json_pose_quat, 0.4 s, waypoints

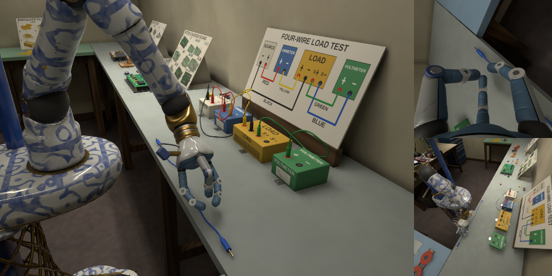R 362 -350 63, 1 -76 -65, 4 65 -76, 16, tips 0 -14 128, 15 8 146, -15 8 147. Base. Camera 137 -855 474, 36 83 -43, 92 -40 0
{"arm": {"position": [0.362, -0.350, 0.063], "rotation": [0.014, 0.016, 0.908, -0.419], "gripper": 0.016, "thumb": [0.000, -0.014, 0.128], "index": [0.015, 0.008, 0.146], "middle": [-0.015, 0.008, 0.147]}, "base": [0.000, 0.000, 0.000]}

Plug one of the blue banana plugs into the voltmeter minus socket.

{"arm": {"position": [0.357, -0.356, 0.058], "rotation": [-0.006, 0.005, 0.893, -0.450], "gripper": 0.017, "index": [0.016, 0.009, 0.146]}}
